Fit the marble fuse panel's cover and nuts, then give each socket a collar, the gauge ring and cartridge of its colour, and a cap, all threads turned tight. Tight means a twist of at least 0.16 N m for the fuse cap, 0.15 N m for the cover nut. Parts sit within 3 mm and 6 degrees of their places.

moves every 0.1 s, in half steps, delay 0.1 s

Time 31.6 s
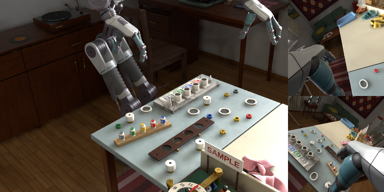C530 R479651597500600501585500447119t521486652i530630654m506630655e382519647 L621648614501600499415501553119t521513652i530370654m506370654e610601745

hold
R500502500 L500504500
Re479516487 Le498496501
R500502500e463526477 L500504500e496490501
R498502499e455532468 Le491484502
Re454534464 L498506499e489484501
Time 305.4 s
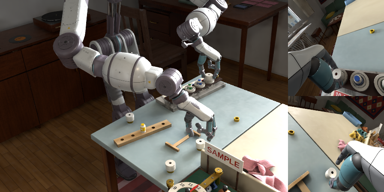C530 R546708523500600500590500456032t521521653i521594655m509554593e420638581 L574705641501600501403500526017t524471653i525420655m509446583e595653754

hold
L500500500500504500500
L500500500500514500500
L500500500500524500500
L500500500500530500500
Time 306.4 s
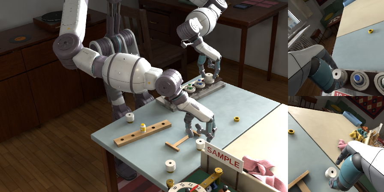C530 R546709522500600500590500456032t521521653i521594655m509554593e420638581 L574704641501600501405501530018t525471653i525420655m509445580e595653755

R503514500
R504528498
R503532500
R503524500
R502520501 Lt496475493m500499499
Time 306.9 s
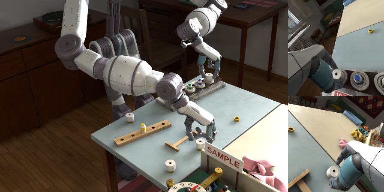C530 R547713522500600500590500456032t521521653i521594655m509554593e421640582 L574704641501600501405501530018t525471653i525420655m509445580e595653754

R500514503
R500508500
hold
R500500500
hold
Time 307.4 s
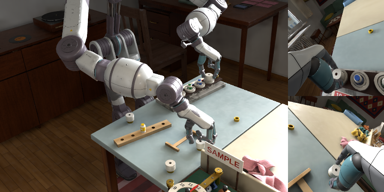C530 R547716522500600500590500456032t521521653i521594655m509554593e422641582 L574704641501600501405501530018t525471653i525420655m509444579e595653754

Rt500503500i500498500 Lt496481495i502521493
Rt500506500i500495500 Lt498493499i500507498
Lt500501500i500499500
Rt500505500i501495500
Rt500504500i501495500 Lt500501500i501499500
Ri501495500
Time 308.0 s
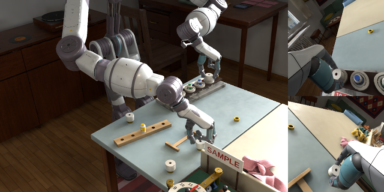C530 R547716522500600500590500456024t521527653i522589655m509554593e422641582 L574704641501600501405501530021t525473653i525418655m509444579e595653755

Rt500504500i500495500 Lt499502500i500498500
Rt500504500i500495500 Lt498506500i498492500m500501504
Rt500500499i500499500 Lt497510499i497487499m500502508
Rt501505499i501495499m500500499 Lt497507500i497490499m500502509
Rt501510498i502490497m500500496 Lt498502500m500501509
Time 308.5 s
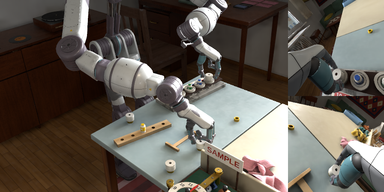C530 R547716522500600500590500456019t521530653i523584655m509554593e422641582 L574704641501600501405501530030t524478653i523411655m509445582e595653755

Rt501514497i502486496 Lt499498500m500500506
Rm500500496 Lt499497500m500499504
Rt501514497m500500496 L500498500
R500498500m500500496 L500496500m500500501
R500488503m500500496 L500490500t500499500
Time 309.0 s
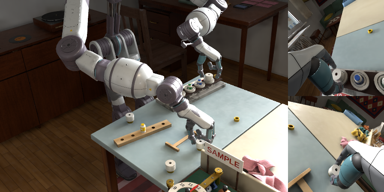C530 R547716522500600500590500456017t521531653i523582654m509554587e422641582 L574704641501600501405501531033t522479653i522406654m509445592e595653755

R501478508m500500496 L500484503
R500470528 L508474509e512484507
R498470553m500500496 L515468517500502500500e519474518
R498472578502502501500 L523464529499516502500
R500476592502504501500 L528464538499528502500
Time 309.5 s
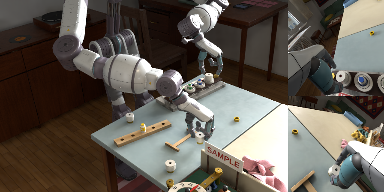C530 R547710528500600500590499456017t521531653i523582654m509554582e418640582 L575699643502600501405501531032t521479653i522406654m509446592e598650756

R502478602500506500500m500501498 L534466543499534502500
R501478604500506500500 L536470542500536500500
R499480602502506501500 L536470542499536502500
R501482601502506501500e485510509 L534470543500536503500e522428587
R501480601502506501500 L537470543500536503500e519424585
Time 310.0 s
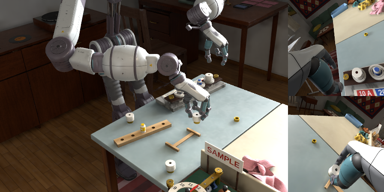C530 R546704555500600499587499451018t521531653i523582654m509555578e410644585 L584690653501600500419501558032t521479653i522406654m509446592e605635777

R501478601502506501500 L536468542499536502500
R499482602502506501500 L536470542499534502500
R502478602500504500500 L536468542499534502500
R502478602502504501500 L536468542497536503500
R501480601502506501500 L536470542499534504500
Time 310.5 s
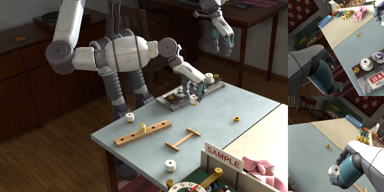C530 R546698582501600499584499446018t521531653i523582654m509555578e408649588 L594682665501600500442500581032t521479653i522406654m509446592e608617799

R501480601502506501500e523524516 L536472542500526503500
R501482601500506503500e529526516 L532474536499518502500
R501482597e532526518 L524482527
R501486591502504501500e532528521 L516490518
R502494571e525524517 L509494508
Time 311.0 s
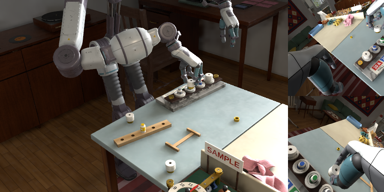C530 R546693609500600500581500442018t521531653i523582654m509555578e414656593 L602675675500600500460500592032t521479653i522406654m509446592e605603813

R500506551
R500512526
R501512508 L498498499
hold
hold
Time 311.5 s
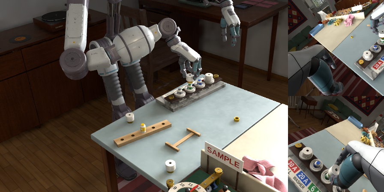C530 R546694621500600500581500441018t521531653i523582654m509555578e418660597 L603674676499600500460500592032t521479653i522406654m509446592e605602814

hold
R500502500
R498508499
R498512499
R498512499
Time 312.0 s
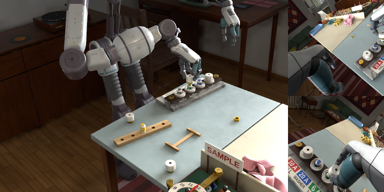C530 R546695621500600500581500441018t521531653i523582654m509555578e417661597 L603674676499600500460500592032t521479653i522406654m509446592e605602814

R500510500
R500510500
R500510500
R500512500
R500512500
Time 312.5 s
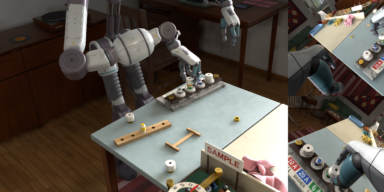C530 R546698621500600500581500441018t521531653i523582654m509555578e416661598 L603674676499600500460500592032t521479653i522406654m509446592e605602814

R499512502
R499510502
R500510500
R500510500
R500510500
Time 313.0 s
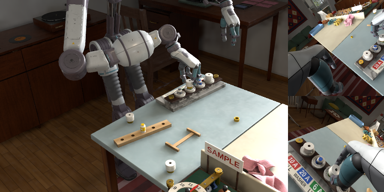C530 R546701621500600500581500441018t521531653i523582654m509555578e416662599 L603674676499600500460500592032t521479653i522406654m509446592e605602814

R500508500
hold
R500500500
hold
hold
hold
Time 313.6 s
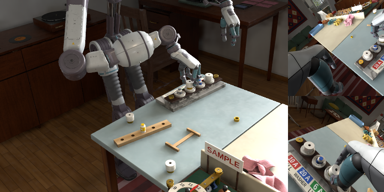C530 R546702621500600500581500441017t521531653i523582654m509555578e415663599 L603675676499600500460500592032t521479653i522406654m509446592e605602814

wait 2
Rt501508499i501493499
Rt500501500i500499500
Rt500499500i500501500
hold
Rt500499500i500501500
Rt500499500
Rt500496500i499504500
Rt500496500
Rt500497500m500499502
Ri500502500m500499507
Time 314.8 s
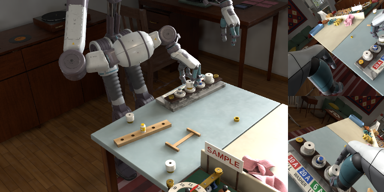C530 R546702621500600500581500441025t521526653i522588655m509555578e415663599 L603674676499600500460500592032t521479653i522406654m509446592e605602814

R503500513m500499510
R508500540497500500500i500502500m499500510
R503502544t501500500m499500507
R484500510m500500504
R465500477m500500503
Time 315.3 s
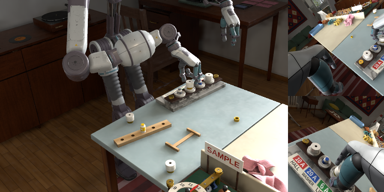C530 R547702627500600499581499441026t521525653i522590655m508554591e418665602 L603675676499600500460500592032t521479653i522406654m509446592e605602814

R453500462
R448502460i499493499e441470480
R452502461i500488499
R485500465i500490499
R541502466i500498500
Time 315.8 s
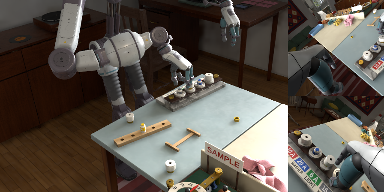C530 R536702617500600499581499441026t521525653i522590654m508554593e405660598 L602674676499600500460500592032t521479653i522406654m509446592e605602814

R570502480i500501500
R565500509
R549500529e556516510
R543498535i500501500e554516510
R547498541t509507500e554520516
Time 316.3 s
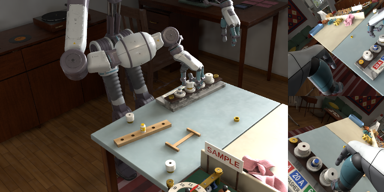C530 R549703617499600499581500441035t512517653i522589654m508554593e417662599 L603674675499600500460500592032t521479653i522406654m509446592e605602814

R549500545t513515500e553522520
R524500537t511519500
R467504535t504511499
R428502519t499501500
R431498490t496497500
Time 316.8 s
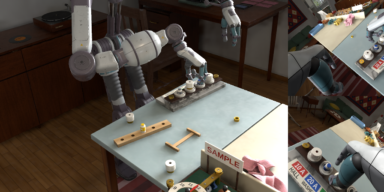C530 R551703628499600499581500441022t525530653i522590654m508554593e424666602 L604675676499600500460500592032t521479653i522406654m509446592e605602814

R448498468t496496500
R457502465t498497500e447472480
R455504463i499490499
R455502463i500487499
R482500465i500489499
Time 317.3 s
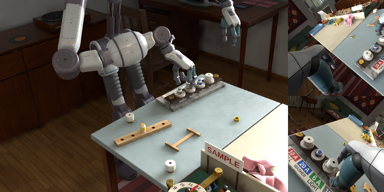C530 R538703620500600499581499441027t521526653i522593654m508554593e408661599 L603675676499600500460500592032t521479653i522406654m509446592e605602814

R536500465i500497500
R570502480i500501500
R568502509i500503500e566514505
R552500532i500502500e556516510
R543498535e554518513
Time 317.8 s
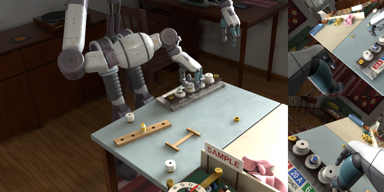C530 R548703616499600499581500441029t516522653i522589654m508554593e414661598 L603675676499600500460500592032t521479653i522406654m509446592e605602814

R546498542t509507501
R548498542t512515501
R524500537t510519500
R467504535t504511499
R428502519t499501499
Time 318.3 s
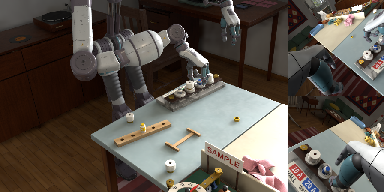C530 R555703626499600499581500441023t524528654i522590654m508554593e426666602 L603675676499600500460500592032t521479653i522406654m509446592e604602814

R431500490t497497500e435484485
R448498468t497496500e445474479
R458502463i499499500
R455504463i499491500
R454502465i500488499
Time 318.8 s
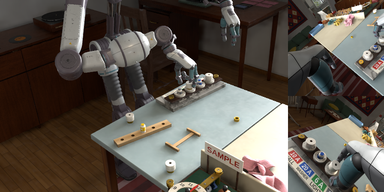C530 R540703622500600499581499441030t522526653i521599655m508554593e411662599 L603675676499600500460500592032t521479653i522406654m509446592e605602814

R481498464i501489499
R537500463i500497500
R573504480i500501500e567508497
R569502510e567514503
R550500530i500502500
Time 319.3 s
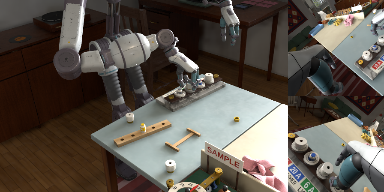C530 R545703614500600499581500441025t522526653i522589654m508554593e411660597 L603674676500600500460500592032t521479653i522406654m509446592e604602814

R541500538
R546498542t510506501
R548500542t514513501
R525502539t512519500
R467504535t505511499e473504504
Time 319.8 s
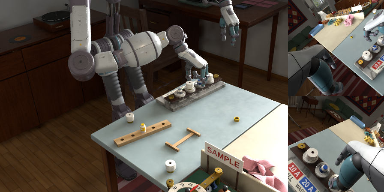C530 R556703624500600499581500441028t523523654i522590655m508554593e425665601 L602674676500600500460500592032t521479653i522406654m509446592e604602814

R428502519t499501499
R432498489t496497500
R450498470
R458500463
R455502463t499499500i499491499
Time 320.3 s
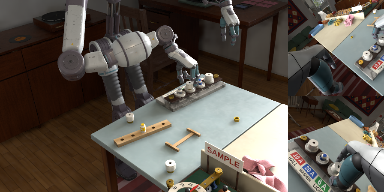C530 R543703624501600499581499441030t522527653i522599655m508554593e414664600 L602674676500600500460500592032t521479653i522406654m509446592e604602814

R454502465i500488499
R480498471i500490499e477480487
R534498486i500498500e533500494
R565502506i500501500e566516505
R554502523
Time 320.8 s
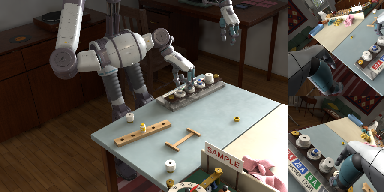C530 R541703617500600499581499441025t522526653i522588654m508554593e407659598 L602674676500600500460500592032t521479653i522406654m509446592e605602814

R527500524i500502500
R507498513
hold
hold
hold
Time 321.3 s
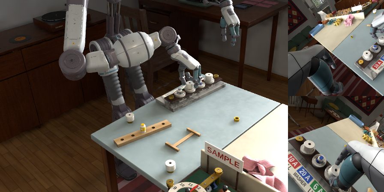C530 R546703621500600499581500441026t521526653i522590654m508554593e416663599 L602674676500600500460500592032t521479653i522406654m509446592e605602814

hold
hold
hold
R500500500
hold
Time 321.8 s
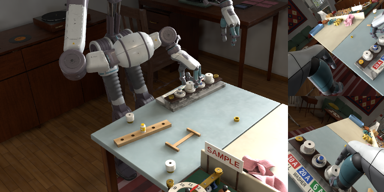C530 R546704621500600499581500441026t521526653i522590654m508554593e415663599 L603674676499600500460500592032t521479653i522406654m509446592e605602814

hold
R506502531
R507504555503500500500
R490504531
R470500486
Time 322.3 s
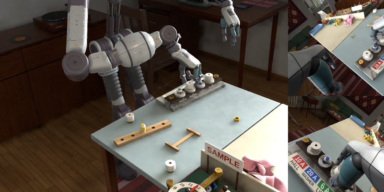C530 R547704628500600500581500441026t521526653i522590654m508554593e418665602 L603675676499600500460500592032t521479653i522406654m509446592e605602814

R457500465e450474480
R452502461i499496500
R452502461i499489499
R465500464i500487499
R515498466i500494499
